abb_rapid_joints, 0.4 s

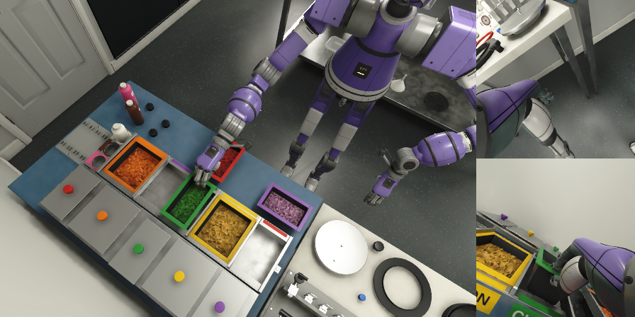R joints 44 25 -14 72 9 -30 24, 678 -315 975, 54 -3 -84, 83 -13 54, 0, tips 15 43 121, 23 53 124, 6 55 123, -10 43 56. L joints 30 66 -73 109 15 -44 72, 273 279 750, -25 0 -97, -97 1 25, 96, tips 15 12 123, 21 -106 124, 4 -106 125, -13 -107 122. Torso joints 518. Base. Camera 955 -60 1894, -41 -19 -89, -48 88 3
T_ROB_R: MoveAbsJ [43.7,25.5,-14.4,71.8,9.4,-30.5,23.8], vmax, fine, tool0;
T_ROB_R: g_MoveTo 0.0;
T_ROB_R: Set_thumb [15.0,43.0,121.0];
T_ROB_R: Set_index [23.0,53.3,124.4];
T_ROB_R: Set_middle [6.4,54.7,123.4];
T_ROB_R: Set_ring [-10.0,43.0,55.7];
T_ROB_L: MoveAbsJ [29.5,65.9,-72.7,109.2,14.7,-44.3,72.1], vmax, fine, tool0;
T_ROB_L: g_MoveTo 96.0;
T_ROB_L: Set_thumb [15.1,12.0,123.1];
T_ROB_L: Set_index [21.1,-105.7,124.2];
T_ROB_L: Set_middle [4.0,-106.2,125.3];
T_ROB_L: Set_ring [-12.5,-106.9,121.5];
Set_torso [518.4];
Set_base [0.0,0.0,0.0];

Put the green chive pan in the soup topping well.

T_ROB_R: MoveAbsJ [44.4,24.8,-14.5,70.1,11.1,-31.7,24.2], vmax, fine, tool0;
T_ROB_R: Set_thumb [23.2,86.0,89.0];
T_ROB_R: Set_index [16.3,22.5,104.4];
T_ROB_R: Set_middle [4.5,29.9,105.5];
T_ROB_R: Set_ring [-10.0,42.2,56.2];
T_ROB_L: MoveAbsJ [29.5,65.9,-72.7,109.2,14.6,-44.3,72.1], vmax, fine, tool0;
Set_base [0.1,-0.2,0.0];
